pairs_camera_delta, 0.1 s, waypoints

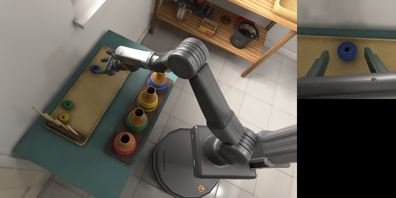R -266 -181 1035, -83 -1 56, 29 -87 41, 70. Base. Camera 991, 13 -38 -91

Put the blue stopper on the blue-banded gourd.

position x=-10 y=+2 z=+11 | base forward=+0 left=+0 turn_left=+0.0
